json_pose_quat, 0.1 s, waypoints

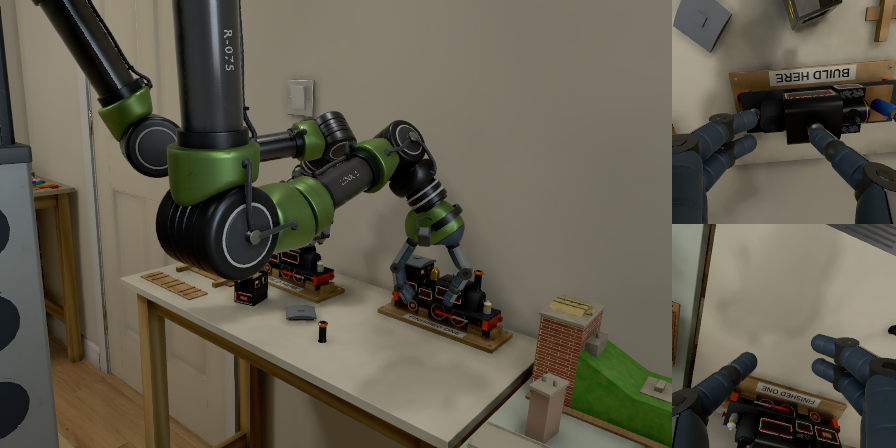R 454 -278 131, 0 0 -100, -42 91 0, 46, tips 0 -32 145, 12 31 147, -12 31 147. L 569 96 128, 1 3 -100, 17 98 3, 45, tips 0 31 147, 12 -31 147, -12 -31 146. Base. Camera -269 -682 452, 74 62 -25, 65 -76 4
{"right": {"position": [0.454, -0.278, 0.131], "rotation": [0.000, -0.216, 0.976, -0.001], "gripper": 0.046, "thumb": [0.000, -0.032, 0.145], "index": [0.012, 0.031, 0.147], "middle": [-0.012, 0.031, 0.147]}, "left": {"position": [0.569, 0.096, 0.128], "rotation": [0.002, 0.086, 0.996, 0.017], "gripper": 0.045, "thumb": [0.000, 0.031, 0.147], "index": [0.012, -0.031, 0.147], "middle": [-0.012, -0.031, 0.146]}, "base": [0.000, 0.000, 0.000]}

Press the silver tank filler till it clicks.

{"right": {"position": [0.455, -0.278, 0.131], "rotation": [-0.001, -0.216, 0.976, -0.001], "thumb": [0.000, -0.031, 0.145], "index": [0.012, 0.032, 0.147], "middle": [-0.012, 0.032, 0.147]}, "left": {"position": [0.573, 0.101, 0.138], "rotation": [-0.001, 0.087, 0.996, -0.002], "gripper": 0.036, "thumb": [0.000, 0.026, 0.146], "index": [0.012, -0.027, 0.147], "middle": [-0.012, -0.026, 0.146]}}
